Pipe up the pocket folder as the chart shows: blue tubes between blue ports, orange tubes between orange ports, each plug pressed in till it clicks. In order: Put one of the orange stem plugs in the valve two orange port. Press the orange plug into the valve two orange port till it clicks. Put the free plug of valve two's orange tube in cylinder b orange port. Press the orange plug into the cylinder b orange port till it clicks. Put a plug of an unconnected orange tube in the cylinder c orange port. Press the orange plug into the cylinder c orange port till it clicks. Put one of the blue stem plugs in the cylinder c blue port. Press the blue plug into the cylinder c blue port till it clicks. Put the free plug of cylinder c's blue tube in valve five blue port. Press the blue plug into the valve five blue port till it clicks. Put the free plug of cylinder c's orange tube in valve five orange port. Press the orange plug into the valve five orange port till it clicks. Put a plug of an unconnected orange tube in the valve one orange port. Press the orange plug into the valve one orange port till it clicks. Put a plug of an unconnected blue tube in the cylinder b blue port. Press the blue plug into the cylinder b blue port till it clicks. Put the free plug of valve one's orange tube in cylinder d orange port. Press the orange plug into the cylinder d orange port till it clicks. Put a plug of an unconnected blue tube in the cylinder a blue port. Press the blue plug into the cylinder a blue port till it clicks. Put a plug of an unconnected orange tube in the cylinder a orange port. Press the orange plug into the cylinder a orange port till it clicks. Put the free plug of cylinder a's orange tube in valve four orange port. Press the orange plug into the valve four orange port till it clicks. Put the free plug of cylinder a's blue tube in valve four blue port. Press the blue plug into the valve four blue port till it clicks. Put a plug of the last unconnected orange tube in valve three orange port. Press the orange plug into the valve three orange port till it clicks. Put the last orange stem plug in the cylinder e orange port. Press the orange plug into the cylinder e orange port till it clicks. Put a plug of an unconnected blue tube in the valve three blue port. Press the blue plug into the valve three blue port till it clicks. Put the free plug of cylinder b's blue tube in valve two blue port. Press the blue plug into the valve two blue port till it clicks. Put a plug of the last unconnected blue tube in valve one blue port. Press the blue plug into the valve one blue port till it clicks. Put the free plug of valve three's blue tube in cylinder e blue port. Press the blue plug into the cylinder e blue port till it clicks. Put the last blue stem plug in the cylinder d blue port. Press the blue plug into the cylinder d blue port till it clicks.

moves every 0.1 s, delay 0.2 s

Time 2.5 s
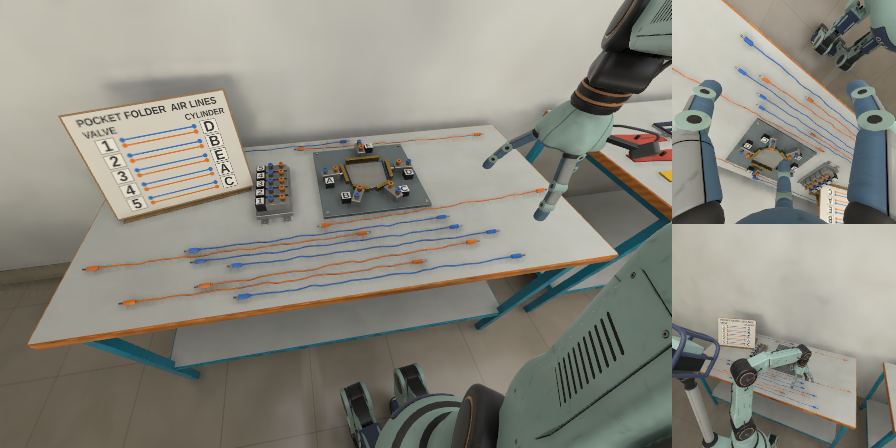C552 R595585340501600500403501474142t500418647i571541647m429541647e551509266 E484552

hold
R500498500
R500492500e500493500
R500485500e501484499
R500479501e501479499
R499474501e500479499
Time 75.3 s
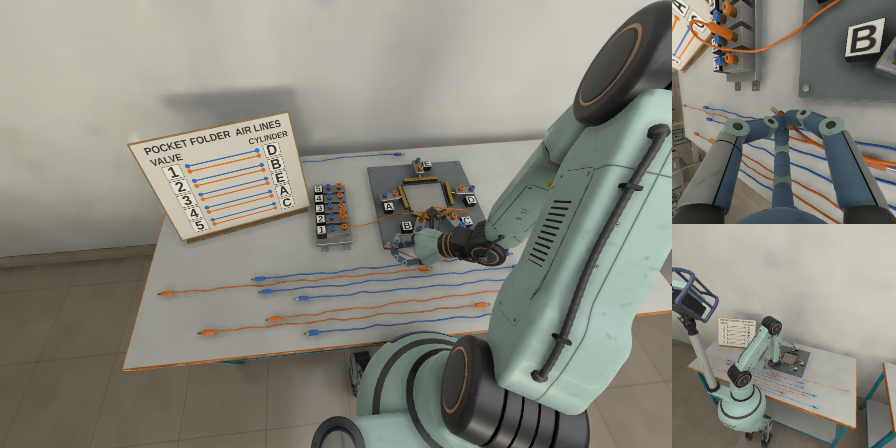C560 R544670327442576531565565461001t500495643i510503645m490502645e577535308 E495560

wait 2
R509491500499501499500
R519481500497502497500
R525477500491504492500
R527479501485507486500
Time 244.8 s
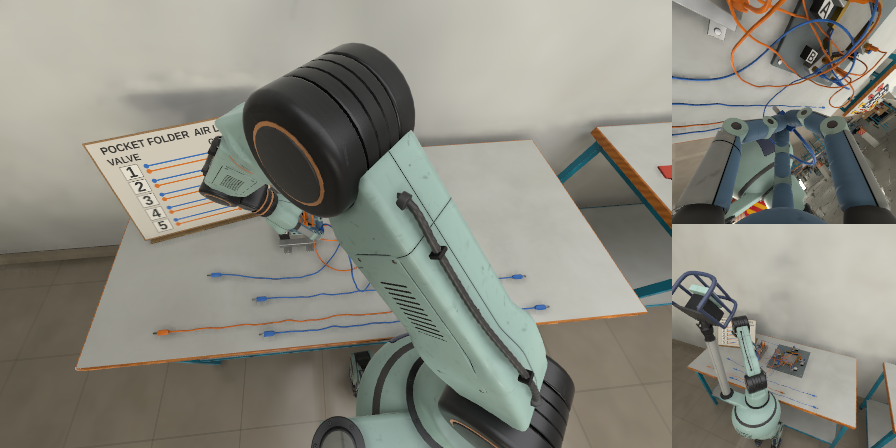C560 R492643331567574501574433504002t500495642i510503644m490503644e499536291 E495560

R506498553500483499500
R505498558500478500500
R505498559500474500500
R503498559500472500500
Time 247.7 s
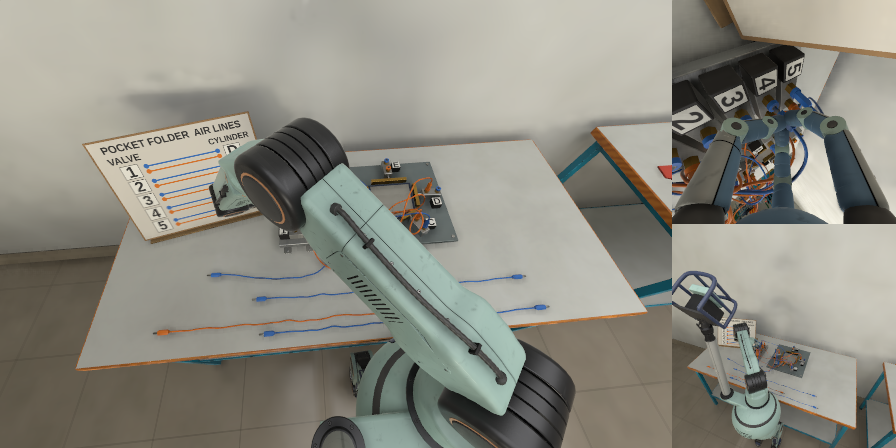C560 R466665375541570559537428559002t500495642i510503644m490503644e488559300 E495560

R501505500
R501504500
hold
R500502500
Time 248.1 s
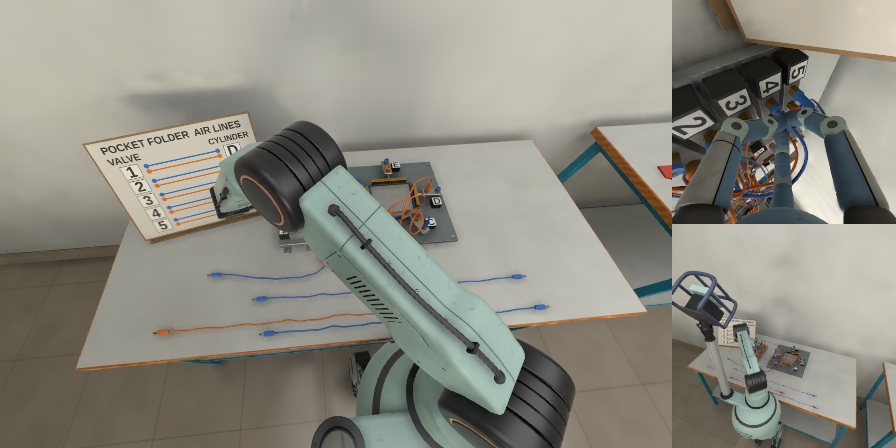C560 R466667375541569559537428559001t500495642i510503644m490503644e487560301 E495560

Ri484493490
Rt500508495i480491487m520493488
R500504500t500513491i474488480m526489481
R500505500t500511493i479490485m521491486
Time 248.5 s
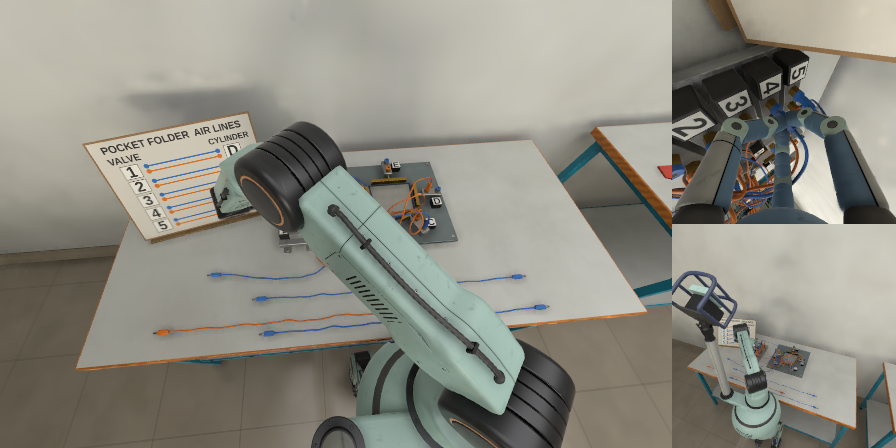C560 R466667376541569559537428558001t500495642i510503644m490503644e487560301 E495560

R501503501498500502500t500503498i493496496m507497496
R501500501494500504500t500498501i501500500m499500500
R502496502485500509500t500496501i502501500m498501500
R503491504476501515500i502501500m498501500
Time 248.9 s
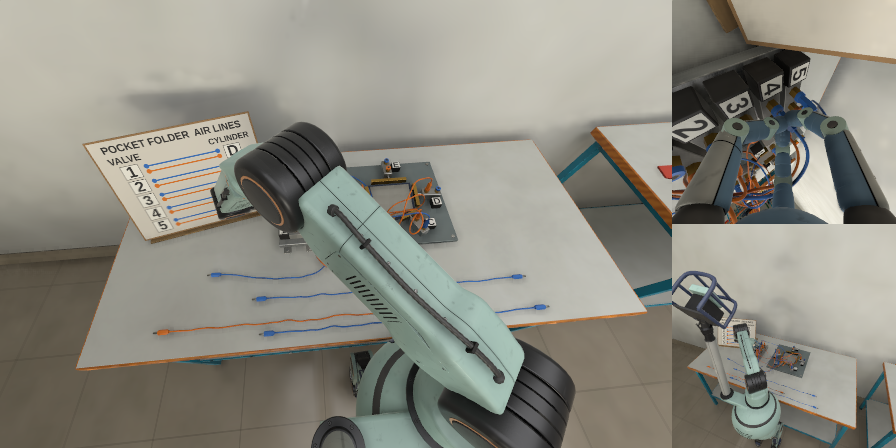C560 R466667376540570559538429559001t500497641i510503644m490504644e488560301 E495560

R504486506471501519500
R505485507469500521500t500501500i499500500m501500500
R504487508471500521500m502499500
R502489508475500518500t500496504i498502502m501502502
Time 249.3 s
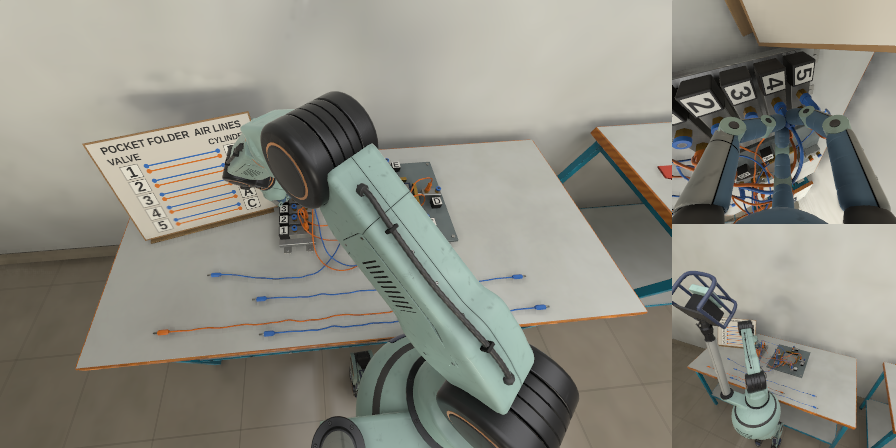C560 R467665376525591533550458576007t500493642i513504644m488504644e498553306 E495560

R500494505485499511500t500496504
Rt500498504i498502502m502501502
Rt500502502i497499501m503500501
Rt500504501i496498501m504499501
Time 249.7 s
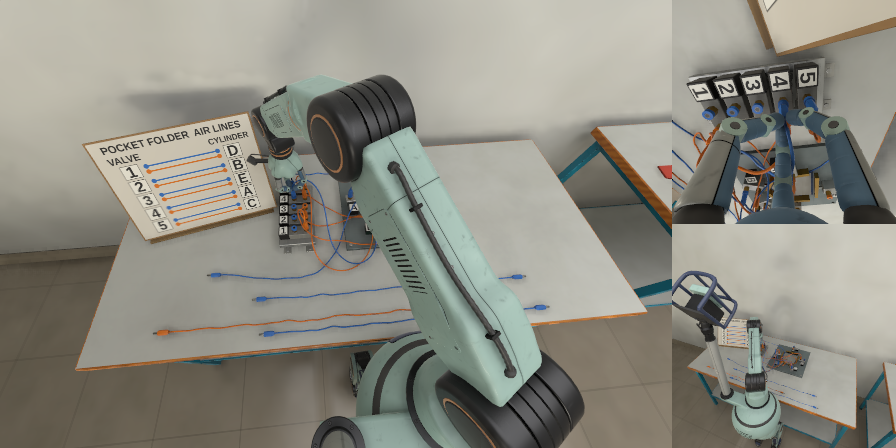C560 R467661378501600501555499584007t500491645i511506646m489505646e508554313 E495560

R501500500t500505500i496497500m504498500
Rt500506500i495497500m505497500
R499505499t500506499i494497499m506497499
R499509499t500506499i494497499m506497499
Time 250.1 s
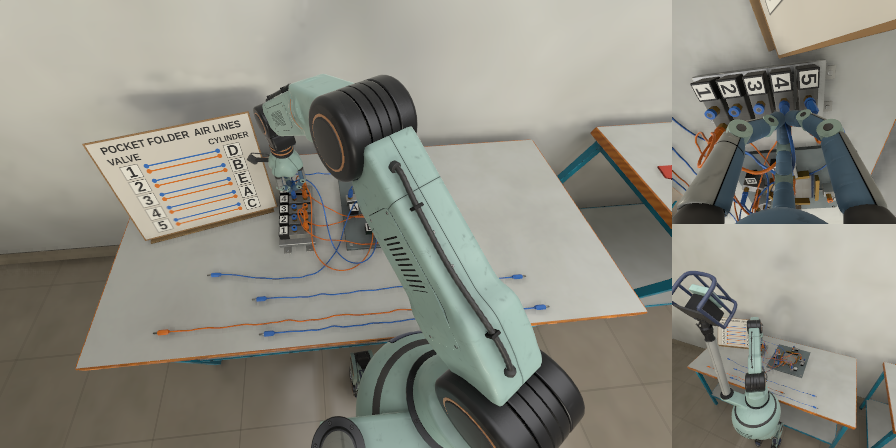C560 R467661378500600500555500584002t500493647i509505647m491505647e508554314 E495560

R500512499t500504498i496497498m504497498
R500513499499500500500t500514492i483490489m516490489
R500510500t500523484i472483477m528483478
Rt500529479i466480468m534479469
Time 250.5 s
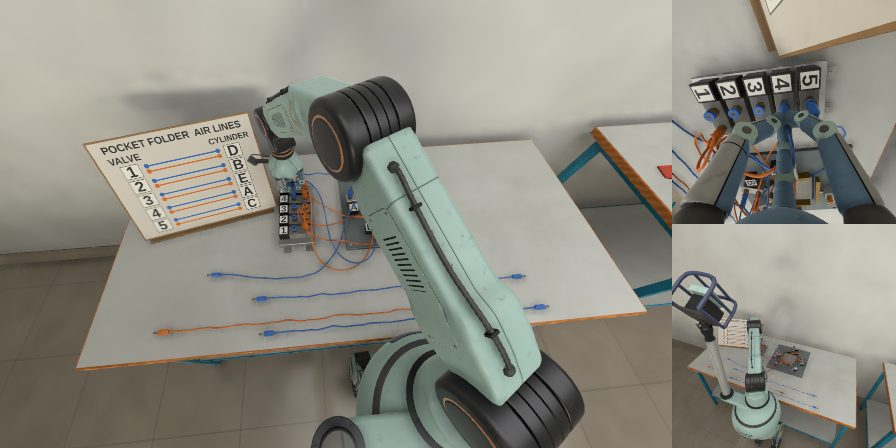C560 R467662378500600501555500584000t500495648i507505649m492505648e508555315 E495560

R500508500t500528480m534479470
hold
R500507500t500526482i469480472m531480473
R500503500t500515489i479486482m522485483
R500497500t500495497i499497494m502496495
R500494500t500480500i514506499m488505499
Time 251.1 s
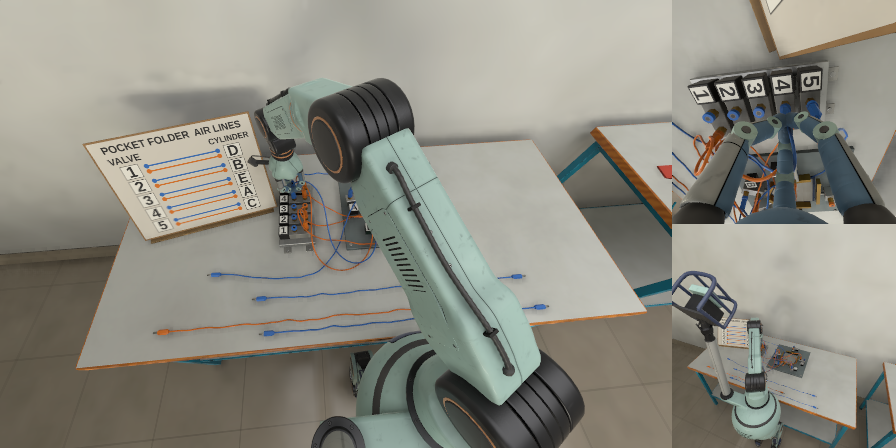C560 R467663378500600500555500584000t500497647i506505648m493506647e507555315 E495560

R500489500t500480500i516509500m485507500
R500478500t500483501i516510500m485509501
R500472500t500494500i508505501m492505501
R500468500i502501500m498502500
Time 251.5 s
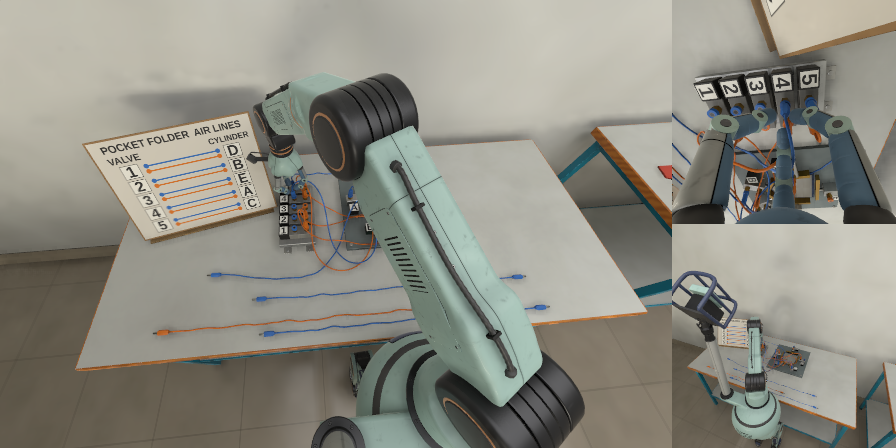C560 R467659377500600500555500584025t500479646i517510646m483509646e508554314 E495560

R499468498m501500500
R494472490499501500500
R487479481499502501500
R477488467498504504500
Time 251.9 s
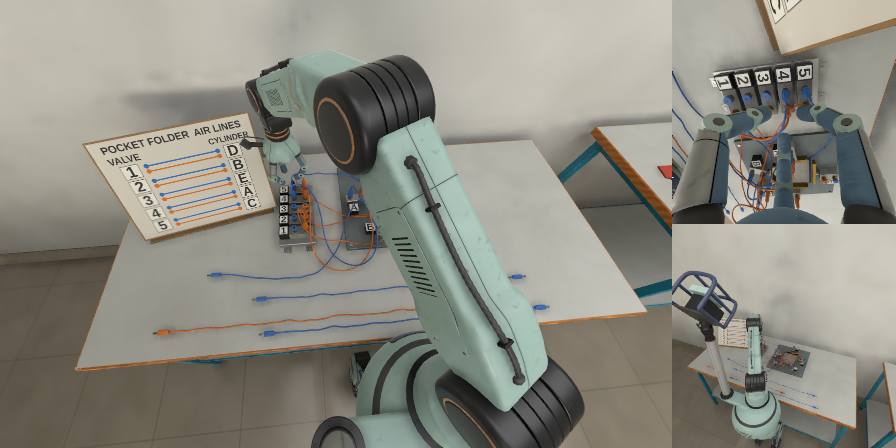C560 R467645377500600500555500583034t500475646i522512646m478513646e510547310 E495560

R470495456496507506500
R467499450495510507500
R467501450494511508500
R467501450494512510500
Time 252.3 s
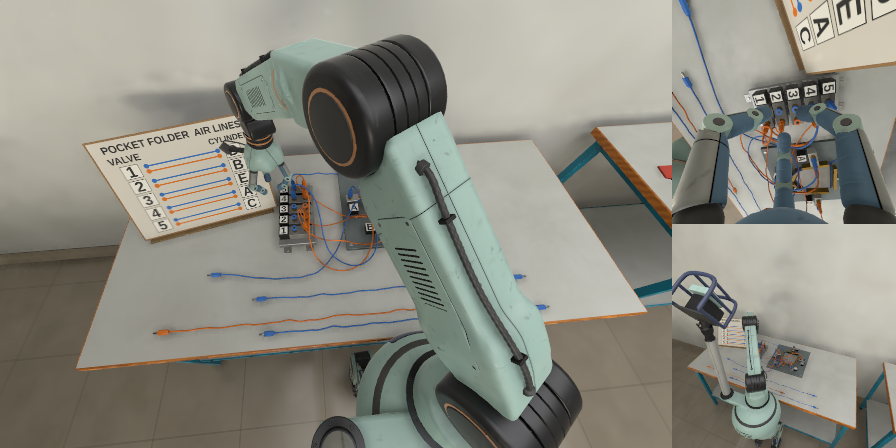C560 R455640361493600497561507579033t500475646i521512646m479512646e509539303 E495560

R467502450493512511500
R467503450493513511500
R467503451493514511500
R467504451492514512500
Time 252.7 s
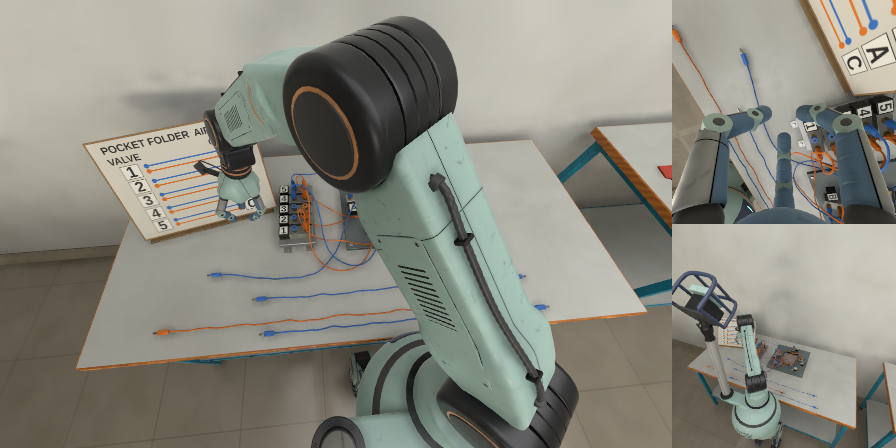C560 R439641339477597491572523565033t500475646i521512646m479512646e506533294 E495560

R467504451492514512500
R467507450492515512500
R467511450492515512500
R468515453493513512500
